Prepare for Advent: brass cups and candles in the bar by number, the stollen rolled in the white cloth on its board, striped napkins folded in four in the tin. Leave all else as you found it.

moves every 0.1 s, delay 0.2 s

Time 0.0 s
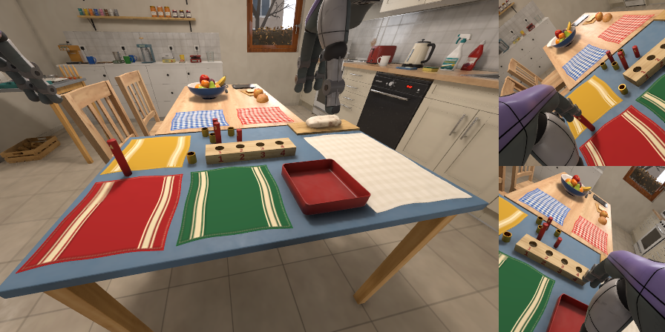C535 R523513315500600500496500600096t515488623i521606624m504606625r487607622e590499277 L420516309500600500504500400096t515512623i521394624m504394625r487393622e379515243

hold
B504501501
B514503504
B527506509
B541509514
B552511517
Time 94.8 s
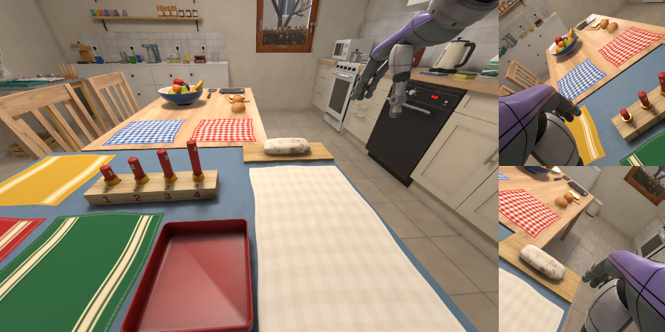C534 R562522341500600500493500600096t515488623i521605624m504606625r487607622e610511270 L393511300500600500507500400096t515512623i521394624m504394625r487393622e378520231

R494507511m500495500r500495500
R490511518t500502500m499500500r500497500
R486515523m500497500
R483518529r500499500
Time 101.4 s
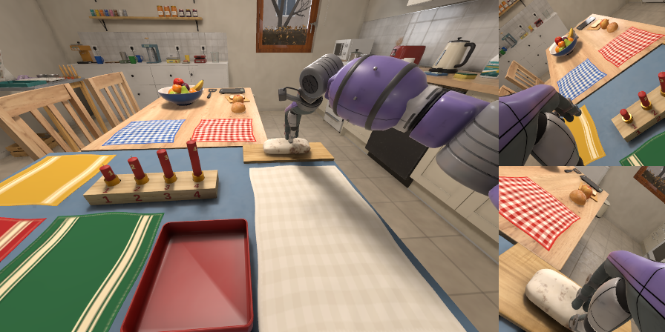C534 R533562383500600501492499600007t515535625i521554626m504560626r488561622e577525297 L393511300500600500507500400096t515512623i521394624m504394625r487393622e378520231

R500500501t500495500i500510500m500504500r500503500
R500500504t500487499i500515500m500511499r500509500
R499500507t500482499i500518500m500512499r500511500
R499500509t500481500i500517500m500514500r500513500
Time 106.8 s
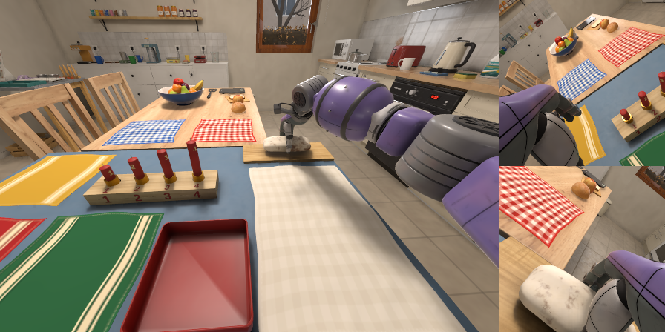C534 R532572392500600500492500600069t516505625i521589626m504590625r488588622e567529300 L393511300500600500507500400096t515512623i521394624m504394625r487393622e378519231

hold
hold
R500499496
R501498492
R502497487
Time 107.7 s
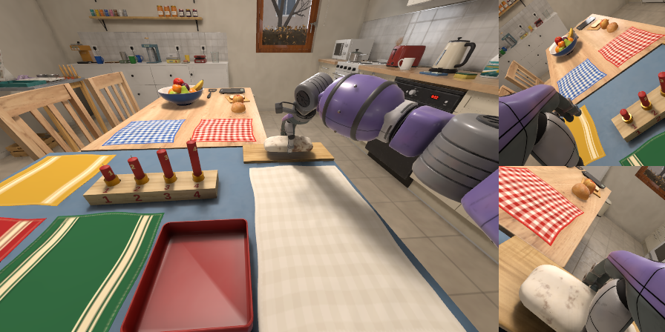C534 R532571386500600501492499600069t516505625i521589626m504590625r488588622e576529297 L393511300500600500507500400096t515512623i521394624m504394625r487393622e378520231

R503495468499500500500
R502496467
R502497467
R502499466
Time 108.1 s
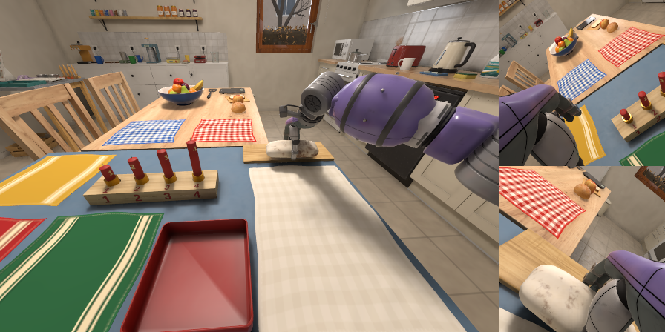C534 R533569373500600501492499600069t516505625i521589626m504590625r488588622e587528292 L393511300500600500507500400096t515512623i521394624m504394625r487393622e378520231

R503500467
R502500467
R502500467
R502499468
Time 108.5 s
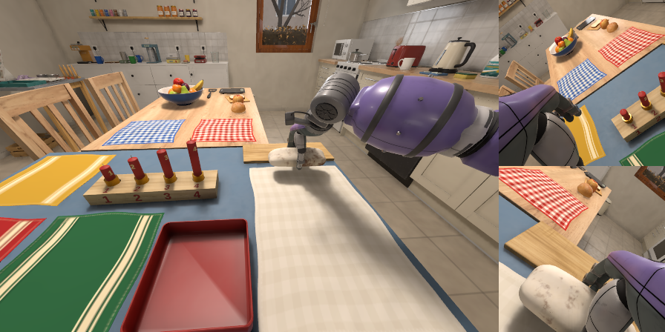C534 R535569360500600501492499600069t515505625i521589626m504590625r488588622e596528287 L393511300500600500507500400096t515512623i521394624m504394625r487393622e378520231

R503499468t498509500r500497500
R503500468
R502500467e515498486
R502500467e513498487
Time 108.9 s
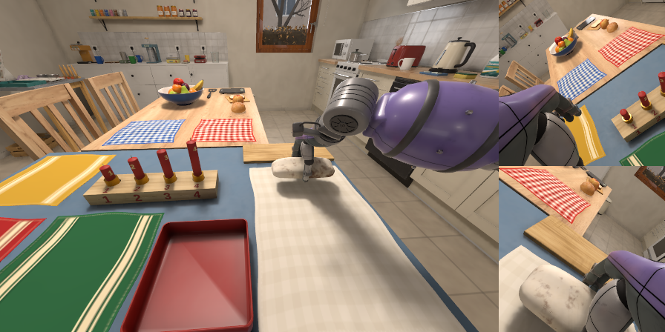C534 R536569346500600500492500600069t515505625i521589626m504590625r488588622e603529281 L393511300500600500507500400096t515512623i521394624m504394625r487393622e378520231

R502501469e511498488
R502507474e510501489
R501512480
R501515488t501510500
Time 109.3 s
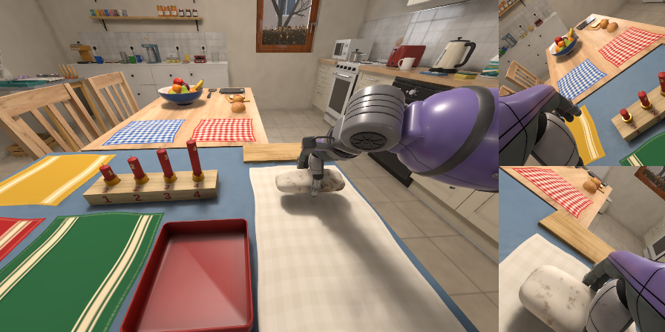C534 R537570333500600500492500600069t514505625i521589626m504590625r487588622e608528276 L393511300500600500507500400096t515512623i521394624m504394625r487393622e378519231

R500514495
R500510499
R500506499
R500502500
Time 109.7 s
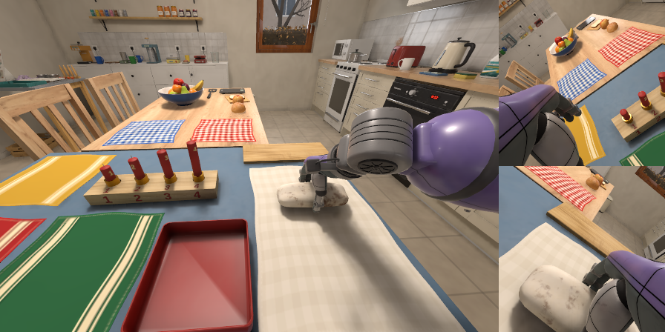C534 R537576329500600500492500600069t515505625i521589626m504590625r487587622e609531275 L393512301500600500507500400096t515512623i521394624m504394625r487393622e378520231

R500500500
hold
hold
R500500500t500505500i500497500m500498500r500499500
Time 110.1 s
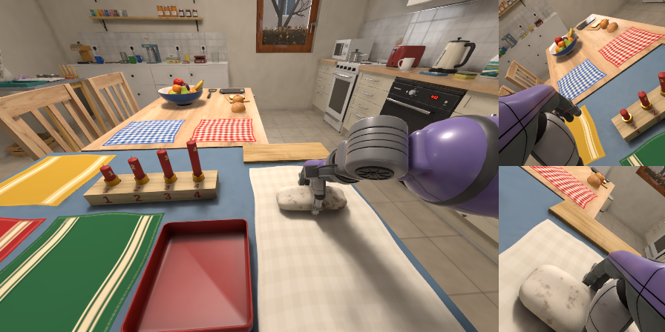C534 R537577329500600500492500600069t515505625i521589626m504590625r487587622e609531275 L393512300500600500507500400096t515512623i521394624m504394625r487393622e378520231

Rt500499500i500500501m500499500r500500501
Ri500501500m500501500r500501500
Rt500499500i500502500m500502500r500502500
Rt500499500i500502500m500503500r500503499
Rt500498500i500503500m500504500r500503500
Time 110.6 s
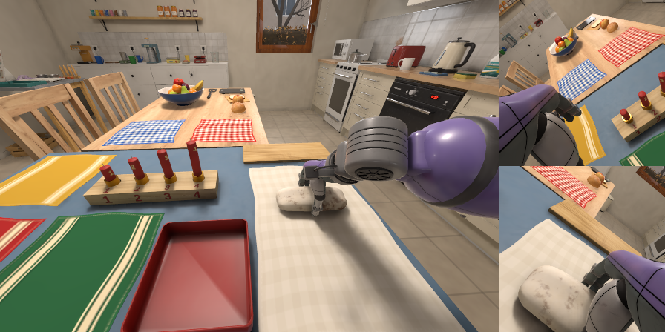C534 R537578329500600500492500600072t516503625i521590626m504590625r487588622e610531275 L393512300500600500507500400096t515512623i521394624m504394625r487393622e378520231

Rt500491500i500508500m500508500r500511500
Rt500489500i500508500m500508500
Rt500493500
Rt500499500
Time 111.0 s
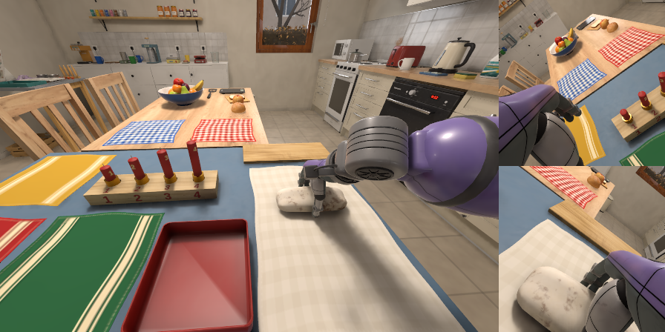C534 R537577329500600500492500600085t515496625i521597626m504597626r487596622e610531275 L393512300500600500507500400096t515512623i521394624m504394625r487393622e378520231

hold
hold
R500494500 L507501502t500495501i500505501m500506500r500506500
R500488500 L515501504t500489501i500511501m500511500r500511500
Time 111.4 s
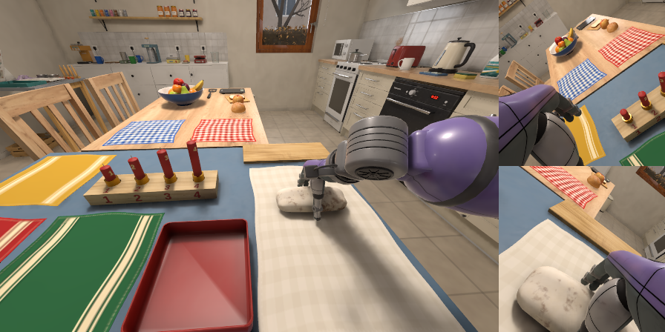C534 R537577329500600500492500600092t516493625i521600626m504601625r487600622e609531275 L393512300500600500507500400096t515512623i521394624m504394625r487393622e378520231

R500480500 L525502507t500489501i500512501m500512500r500512500
R500474500 L533503510t500487500i500512500m500512500r500512500
R502468503 L541504512t500488500i500511500m500512500r500512500
R505466508 L547504514t500488500i500511500m500512500r500512500
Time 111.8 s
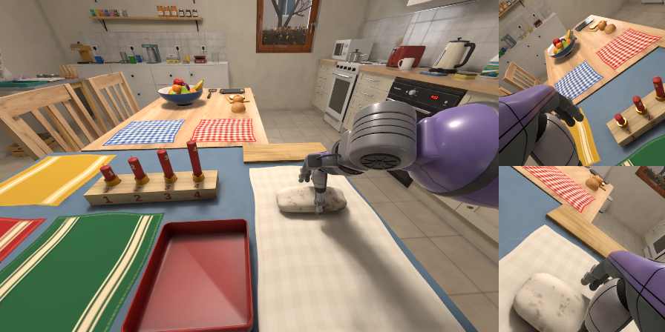C534 R537570329500600500492500600092t516493625i521600626m504601625r487600622e609528275 L402513303500600500507500400076t515499624i521408626m504407625r488407622e379519234

R511475518 L551505515t500487500i500511500m500512500r500512500
R517488527 L552505515t500489500i500511500m500512500r500512500e513488527
R521498533e501499499 L552505515t500501500i500501500m500501500r500506500e515488528
R523502535 L552504515t500492499i500505499m500503499r500505500e518487530
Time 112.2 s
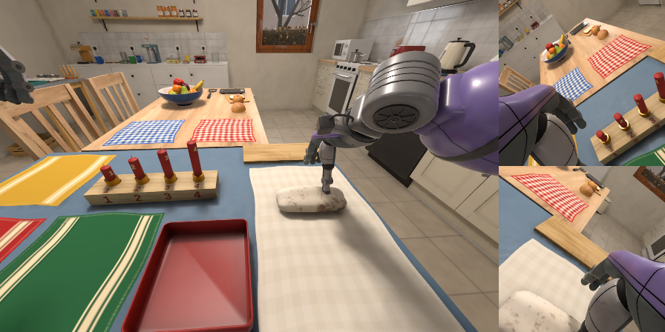C534 R541560336500600500492500600092t516493625i521600626m504601625r487600622e609525275 L422515310499600500507500400046t515484624i521423626m504423625r488422622e383515245

R523504536 L552505515t499500500i500503500m500503500r500502500e522486532
R522505535 L552505515500499500500t500496500i500505500
R520505532 L550505515t500494499i500503500m500501500
R519503529 L551505515t502479496i500511498m500505499
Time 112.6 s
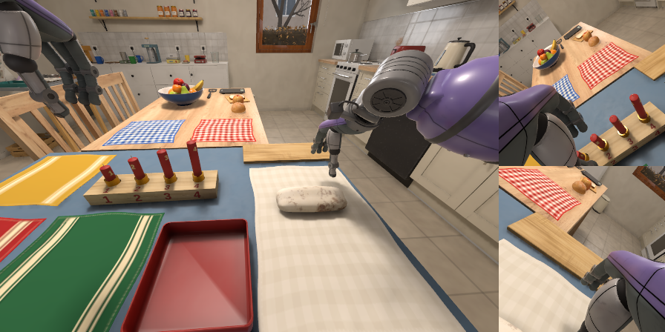C534 R550561350500600499492501600092t516493625i521600626m504601625r487600622e608526276 L443516316499600500507500400039t515481624i521427625m504426625r488427622e392509258

R516503525 L551505515t500498500i500502500m500501500
R513502520 L551505515t500505501i500497500e533489527
R510502515 L552505515i500494501e536489526
R507501510 L551505514e538490524
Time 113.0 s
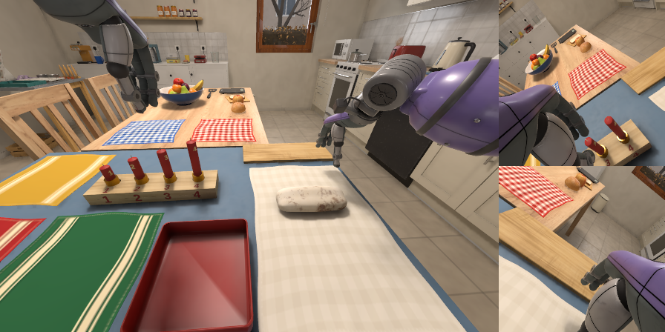C534 R557562361500600499492501600092t516493625i521600626m504601625r487600622e606527279 L464518322499600500508500400029t515474624i521431625m504428625r488427622e405505271

R503501506 L551505515e540493523
L551506516e542495521
L550508517e542496518
L549512518
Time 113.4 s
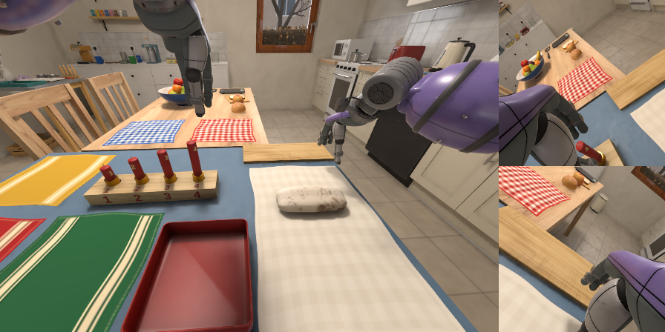C534 R558563364500600500492500600092t516493625i521600626m504601625r487600622e605527280 L485521329499600500508500400035t515478624i521428625m504428625r488427622e421502281

L543518521
L538527524
L529533526
L522538527
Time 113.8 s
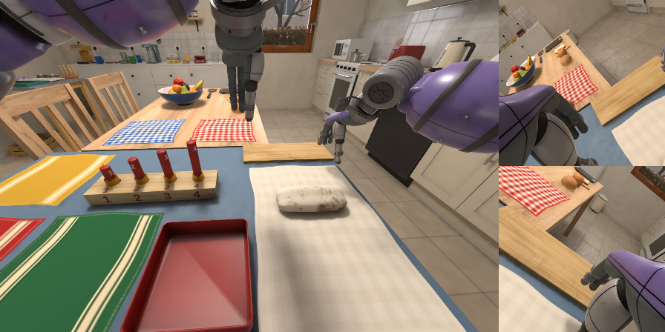C534 R558562364500600500492500600092t516493625i521600626m504601625r487600622e605527280 L503528338499600500507500400035t515478624i521428625m504428625r488427622e438503288

L514542528e515519509
L508544527
L505544527
L504541525500499499500
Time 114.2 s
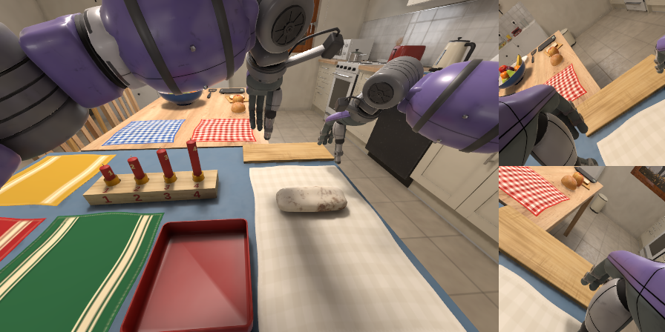C534 R558562364500600500492500600092t516493625i521600626m504601625r487600622e605527279 L510544349499600500507500400035t515478624i521428625m504428625r488427622e445511292

L504533520
L503528516
L502521512
L501514508
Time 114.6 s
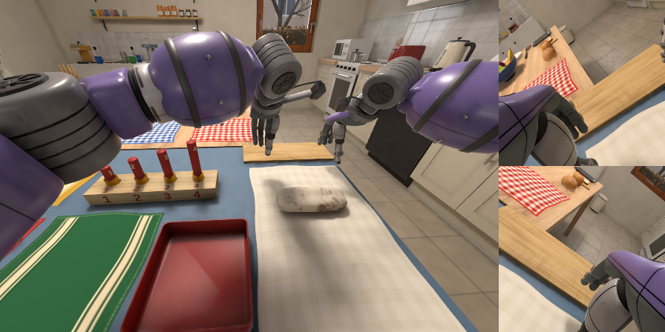C534 R558562364500600500492500600092t516493625i521600626m504601625r487600622e605527279 L512558358500600499508499400035t515478624i521428625m504428625r488427622e449519294

L500507505
hold
hold
hold
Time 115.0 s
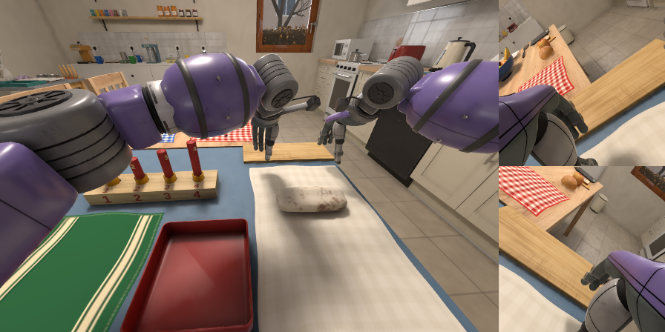C534 R558562364500600500492500600092t516493625i521600626m504601625r487600622e605527279 L512562360500600500508500400035t515478624i521428625m504428625r488427622e450522294

R500505500t499504500i500496500m500495500r500495500 L500505500
R500510500t499510500i500491500m500489500r500489500 L500510500
R500513500t500510500i500490500m500488500r500489500 L500513500
R500512500501500500500t500509499i500492499m500488500r500489500 L500512500501500500500e498502500
R500512500t500509499i500491499m500488500r500488500 L500511501
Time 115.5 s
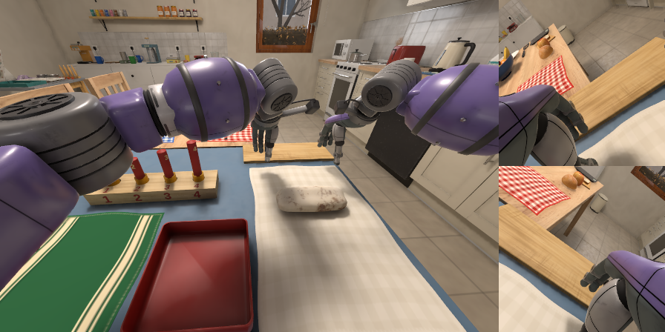C534 R558565364500600500492500600078t515500625i521593626m504593625r487593622e605528279 L512565360500600499508499400035t515478624i521428625m504428625r488427622e450524295

R500512500t500510500i500491500m500488500r500488500 L500511501
R500511500t500511500i500488500m500489500r500489500 L500511501
R500510501501500500500t500511500i500489500m500495500r500495500 L500510501501501500500
R500509501t500504500i500495500m500496500r500496500 L500509501
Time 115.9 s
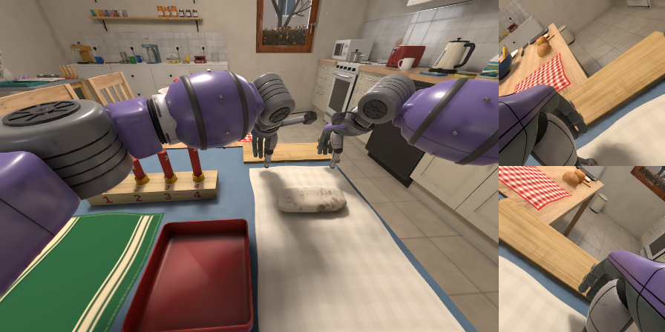C534 R558570364500600501492499600053t515512624i521582626m504578626r487578622e606530279 L512570360500600500508500400035t515478624i521428625m504428625r488427622e449526295

R500509500t500503500i500497500 L500509501501500500500
R500509500i500498500 L500509500
R500508500t501511498i500492499m500496499 L500508500
R500507500501500500500t500501500i500498500m500499500 L500507501
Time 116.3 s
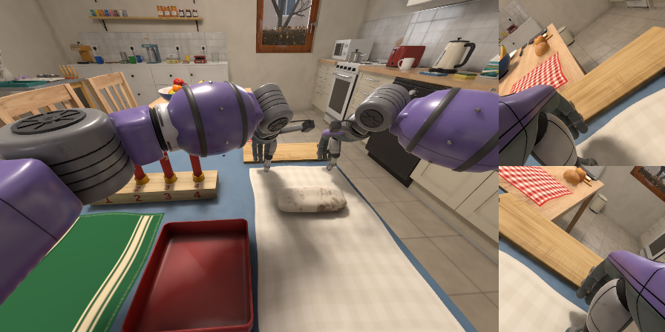C534 R558574364500600502492498600039t515519624i521573626m504573625r487573622e606532279 L512574361500600502508502400035t515478624i521428625m504428625r488427622e449528295

R500506500t500499500i500501500m500501500 L500506501
R500506500t499496501 L501506500
R500506501 L500506500
R500505500 L500505500
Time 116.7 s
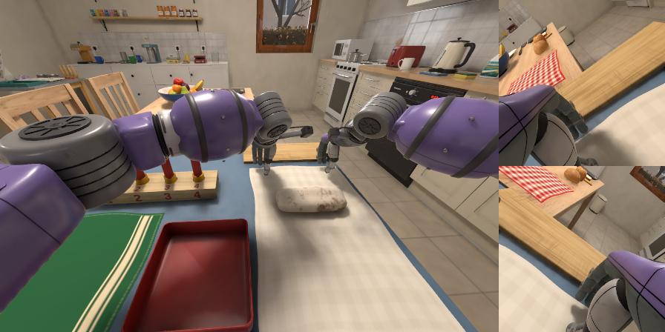C534 R559577364500600502492498600034t515522624i521571625m504572625r487573622e606533278 L512577361500600502508502400035t515478624i521428625m504428625r488427622e449529295

R500504500 L500504500
R500503500 L500503500
R500503500 L500503500
R500502500 L500503500
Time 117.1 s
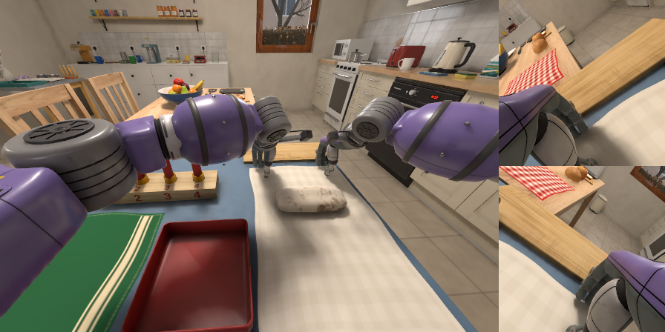C534 R558579364500600502492498600036t515521625i521572625m504573625r487573622e606534278 L512579361500600502508502400035t515478624i521428625m504428625r488427622e449530295

R500501500
R500501500
hold
Rt500501500
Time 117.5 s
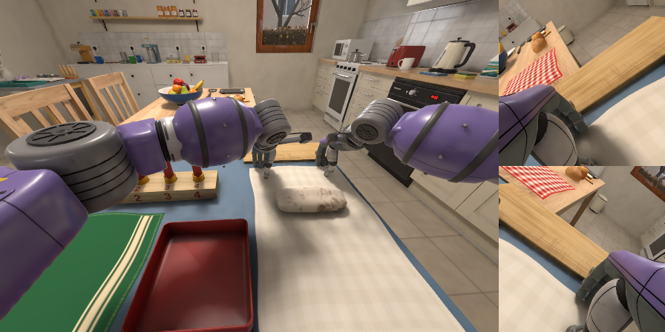C534 R558579364500600502492498600036t515521625i521572625m504573625r487573622e606534278 L512580361500600502508502400035t515478624i521428625m504428625r488427622e449531295

hold
hold
R500502500 L500501500
L500502500
R500503500t501501500
Lt500501500
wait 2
R500502500t501505500i500495500m500495500r500494500 L500502499t500496500i500505500m500505500r500505500
R500502498t500505500 L500502498
R500503497t500505500i500495500m500495500r500494500 L500502497i500505500m500505500r500505500
R501503497t500505500i500495500m500495500r500494500 L500502497t500497500i500505500m500505500r500505500
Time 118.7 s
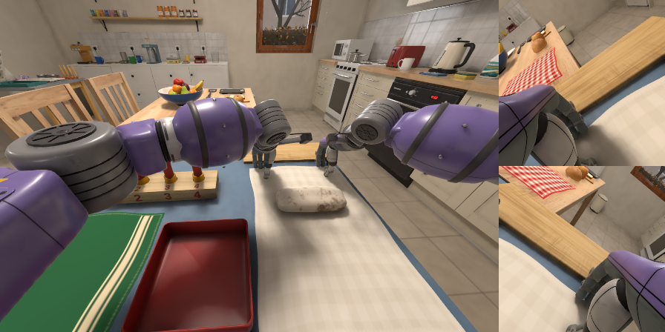C534 R558580364500600502492498600030t515524625i521568625m504569625r487568622e606534278 L512580361500600502508502400030t515476624i521431625m504431625r488430622e449531295

R501502498t501505500i500495500m500495500r500494500 L500502497t500497500i500505500m500505500r500505500
R501502497t501505500i500495500m500495500r500494500 L500502498i500506500m500505500r500505500
R501503497t500505500i500495500m500495500r500494500 L500502498t500497501i500506500m500505500r500505500
R500503497t500505500i500495500m500495500r500494500 L500502497i500506500m500505500r500505500
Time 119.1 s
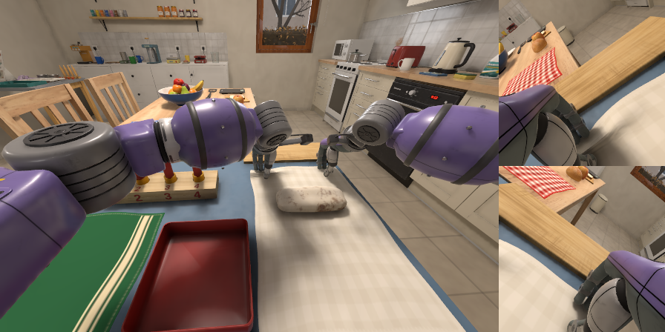C534 R559580363500600502492498600019t515529625i521562625m504563625r487561622e607534278 L512580359500600502508502400020t515472624i521437626m504437625r488436622e448531295

R500502498t500505500i500494500m500495500r500494500 L500502497t500496500i500506500m500505500r500505500
R501503497t500505500i500494500m500495500r500494500 L500502497t500496500i500506500m500505500r500505500
R501503497t500506500i500494500m500495500r500494500 L500502497t500496500i500506500m500505500r500505500
R501502497t500506500i500494500m500494500r500494499 L500502497t500496500i500507499m500505500r500505500
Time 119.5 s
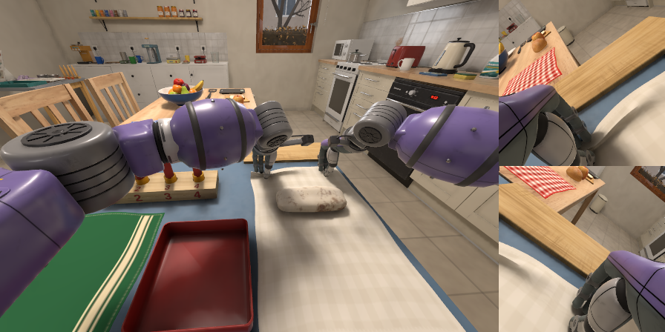C534 R559580361500600503492497600007t515534625i521556626m504557626r487554622e608534277 L512580358500600502508502400009t515467624i521444626m504443625r488443622e448531295

Rt500506500i500494499m500494500r500495499 Lt500495500i500507499m500505500r500505500
Rt500506500i500494499m500494500 Lt500495500i500507498m500505500r500506500
Rt500507500m500495500 Lt500495500m500505500r500506500
Rt500508499 Lt500496499i500503499m500503499
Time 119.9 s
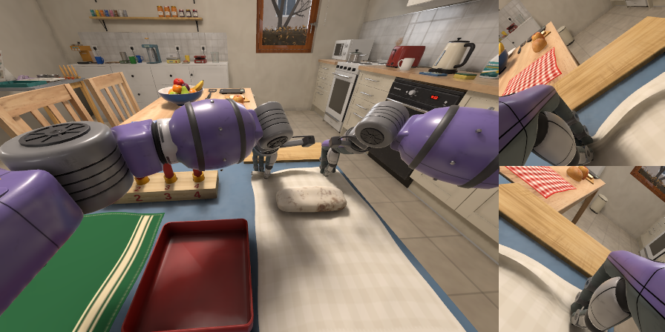C534 R559579361500600503492497600000t515539625i521550626m504550626r487547621e608534276 L512580357500600502508502400000t515464625i521449626m504449626r488449622e447531295

Rt501508497i500497499m500497499 Lt501489497i499507498m500504498
Rt502519494i499491497m501495497 Lt502480492i498512495m500506496
Rt503527490i498487494m501493496 Lt502474489i498516493m501508496
Rt503528489i498486494m501492496
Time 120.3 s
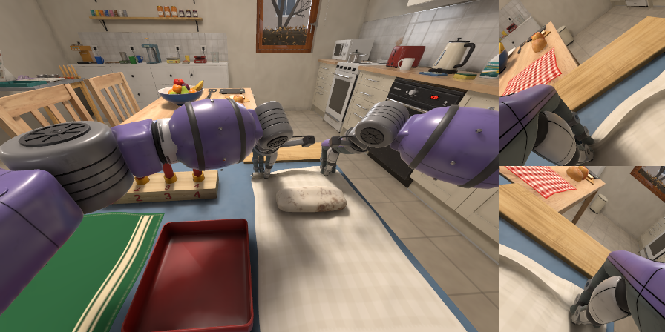C534 R559580361500600503492497600000t514541625i521548625m504547626r487547621e608534276 L512579357500600502508502400000t515463625i521450625m504450625r488453622e447531295

hold
hold
Ri498485493
R501500500
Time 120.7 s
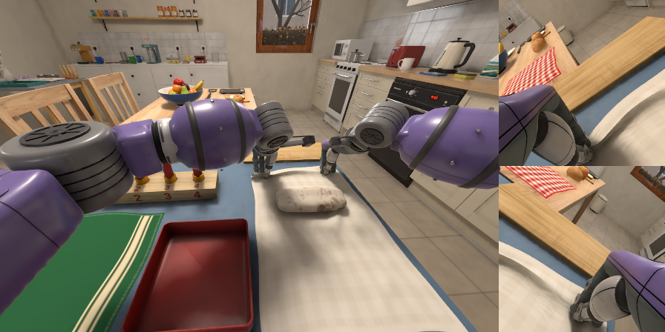C534 R559580361500600503492497600000t513544625i521549625m504547626r487547621e608534276 L512580357500600502508502400000t513463625i517451625m505451625r488453622e447531295

R501495500
R500491500
R500493501
hold
R500500500 L499502500
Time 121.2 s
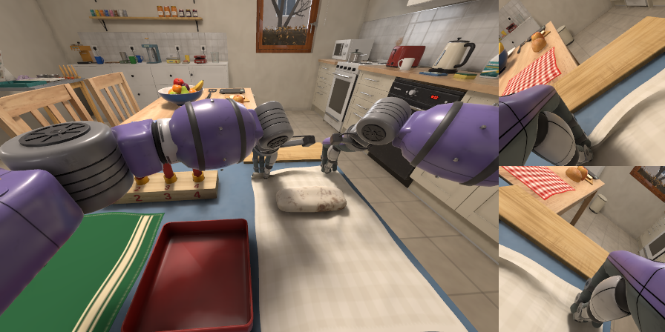C534 R559577360500600503492497600000t513545625i521549625m504547626r487547621e608533276 L512580357500600502508502400000t513463625i517451625m505451625r488453622e447531295

Rt502499499i500501500m500503499r500504500
R500500500
Rt502499499i500501500m500503499
R500500502t501493501i500507501m500509501r500509502
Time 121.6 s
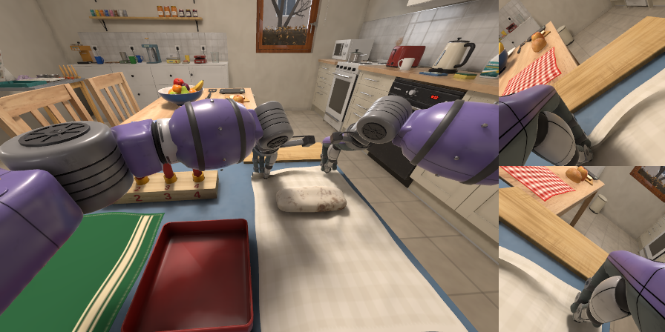C534 R559577360500600503492497600000t514543625i521551626m504550625r487550621e608533276 L512580357500600502508502400000t513463625i517451625m505451625r488453622e447531295

R500500503t501482501i501515502m500516502r500517501
Rt501476500i500521501m500525501r500521501
R500500502i500519499m501518499r501514499
R500499503t500489499i499512498m501511498r500510499
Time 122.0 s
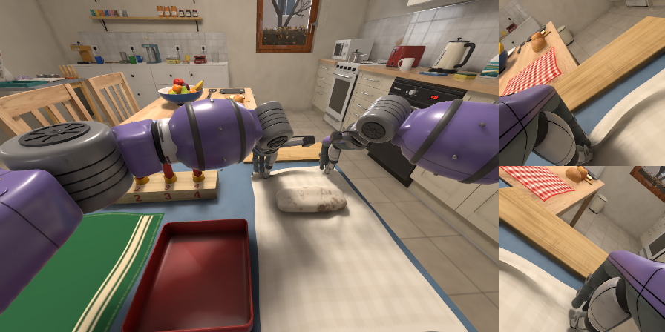C534 R559577361500600502492498600023t515527625i522565627m503566627r487566622e608533277 L512580357500600502508502400000t513463625i517451625m505451625r488453622e447531295

Rr500507499
R499499503m500502500
R499500503i500501500
R500500503
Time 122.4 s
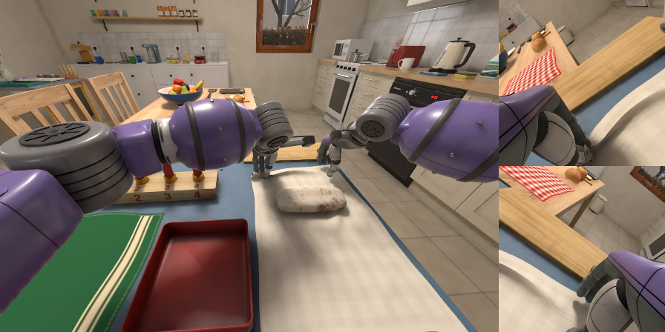C534 R559577362500600502492498600045t515517624i521577625m504577625r488577621e607533277 L512580357500600502508502400000t513463625i517450625m505451625r488453622e447531295

R500500502
hold
hold
hold
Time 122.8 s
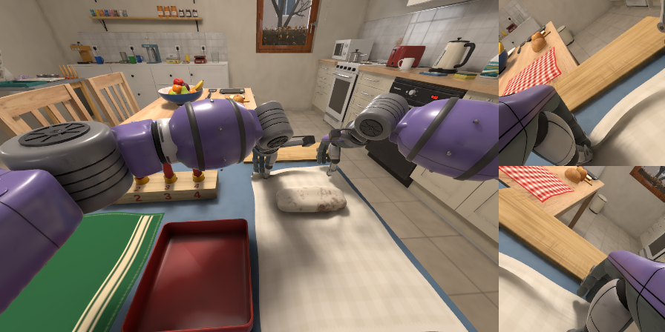C534 R558577363500600502492498600046t515516624i521577625m504577625r487578621e607533278 L512580357500600502508502400000t513463625i517450625m505451625r488453622e447531295

R500504501499500500500
R500507501
R500509501499500500500
R500507501499500500500
R500505501
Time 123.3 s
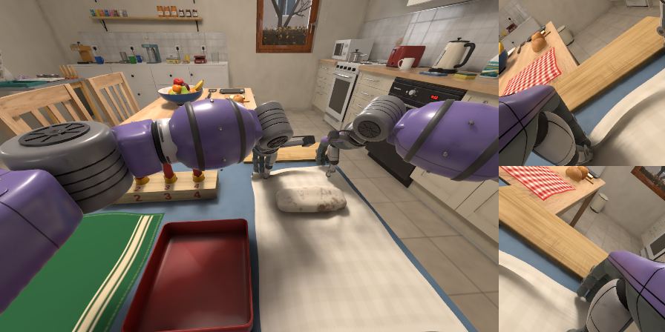C534 R558579363500600501492499600046t515516624i521577625m504577625r487578621e606534278 L512580357500600502508502400000t513463625i517450625m505451625r488453622e447531295

R500503501
hold
hold
R500503498t501507500i500494500m500494500r500495500
R500503497t501512500i500489500m500489500r500489500
